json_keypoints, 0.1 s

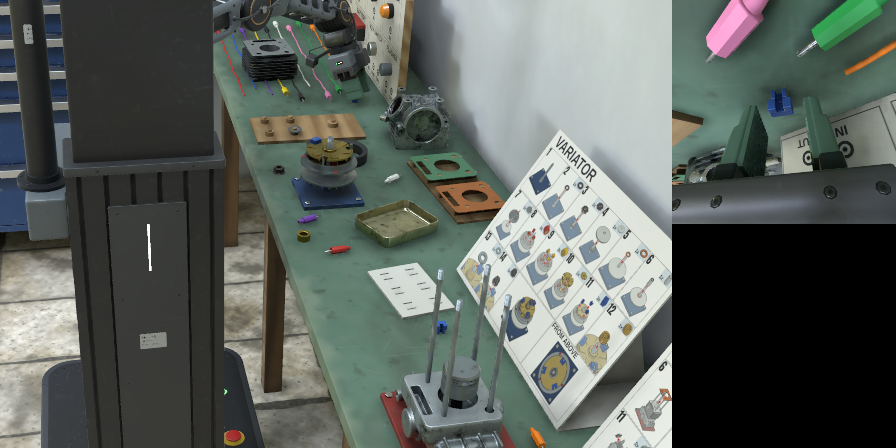R 440 -537 29, -23 -33 -91, 83 -56 0, 34. Base. Camera -1686 82 946, 83 -23 -50, -23 -97 6
{"arm": {"points": [468.0, -496.4, 139.1, 418.1, -521.4, 29.5, 462.9, -551.6, 29.3]}, "base": [0.0, 0.0, 0.000]}

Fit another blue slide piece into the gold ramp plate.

{"arm": {"points": [467.7, -497.0, 137.6, 417.8, -522.0, 28.0, 462.6, -552.2, 27.8]}, "base": [0.1, 0.0, 0.000]}
